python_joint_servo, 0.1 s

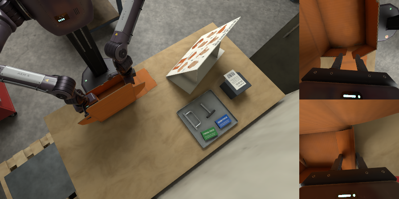R joints 101 32 -114 88 -67 13 145, 532 -149 934, 0 10 -99, 2 -99 -10, 41. L joints 110 19 -121 88 -67 19 56, 524 94 966, 1 1 -100, -98 21 0, 40. Torso joints 758. Base. Camera 905 -22 1786, -26 18 -95, 55 84 1
right.servo_j([1.759, 0.562, -1.991, 1.527, -1.173, 0.230, 2.531])
right.gripper.move(0.041)
left.servo_j([1.914, 0.327, -2.105, 1.533, -1.167, 0.330, 0.973])
left.gripper.move(0.040)
torso.move(0.758)
base.move(0.000, 0.000, 0.000)

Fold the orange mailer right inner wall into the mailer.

right.servo_j([1.734, 0.483, -2.021, 1.486, -1.202, 0.179, 2.559])
right.gripper.move(0.040)
left.servo_j([1.909, 0.324, -2.108, 1.528, -1.165, 0.331, 0.972])
left.gripper.move(0.041)
